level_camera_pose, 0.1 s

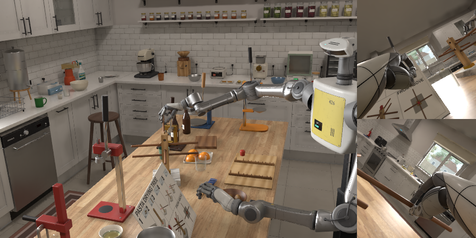R -113 684 2091, -51 86 -2, -86 -51 -5, 6, tips 16 39 136, 25 61 135, 8 61 134, -11 43 72. L 87 828 1396, -66 57 49, 52 81 -25, 0, tips 27 -88 110, 25 -98 118, 5 -91 120, -14 -84 114. Base. Camera 942, -1 31 95, 100 4 0
R472671773449586498414449495006t500500500i500500500m500500500r500500500 L522707599434557549552581475000t500500500i500500500m500500500r500500500 B500500500

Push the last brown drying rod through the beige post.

R472671772449586498414449495000t507534486i497485493m498486493 Lt501497498i500504499
